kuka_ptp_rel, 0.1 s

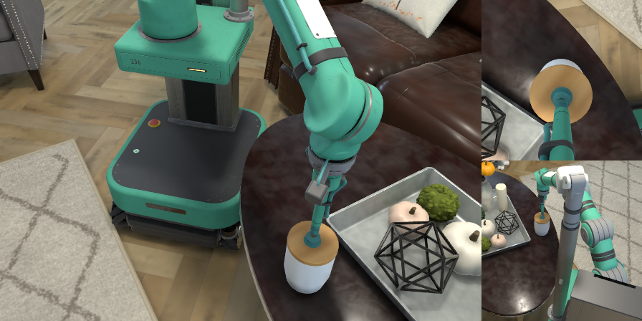R joints -42 47 20 57 -18 66 24, 566 458 606, 0 0 -100, 0 -100 0, 0. Torso joints 365. Camera 1017 426 1231, -70 -16 -69, -23 97 0

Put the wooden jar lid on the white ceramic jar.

PTP_REL {A1 -0.01, A2 -0.24, A3 -0.14, A4 0.06, A5 -0.12, A6 0.38, A7 -0.11}
